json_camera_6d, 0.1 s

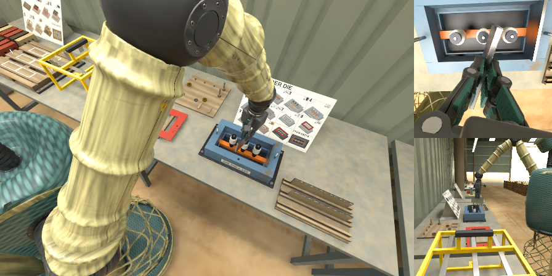R 173 -17 806, -1 54 84, 71 60 -38, 8. Base. Camera 863, 5 -57 -82
{"arm": {"position": [0.173, -0.017, 0.806], "rotation": [0.708, -0.589, 0.391, 0.706, 0.599, -0.377], "gripper": 0.008}, "base": [0.000, 0.000, 0.000]}

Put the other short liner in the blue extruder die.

{"arm": {"position": [0.132, -0.052, 0.824], "rotation": [0.604, -0.669, 0.433, 0.797, 0.520, -0.307], "gripper": 0.000}, "base": [0.000, 0.000, 0.000]}
